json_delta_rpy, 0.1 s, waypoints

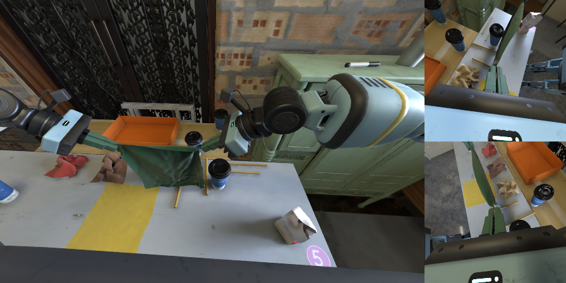R 430 34 339, 13 73 -67, 99 -17 0, 2. L 424 306 331, 16 -72 -67, -98 -22 1, 2. Base. Head 3 45. Camera 161 4 629, 71 4 -71, 5 -100 0

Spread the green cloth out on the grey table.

{"right": {"position": {"x": 2.2, "y": -3.9, "z": 0.0}, "grip": 0.05}, "left": {"position": {"x": 2.2, "y": -3.9, "z": 0.0}, "grip": 0.03}, "base": {"forward": -1.6, "left": 3.1, "turn_left": 0.0}, "head": {"pan": 0.3, "tilt": 0.0}}
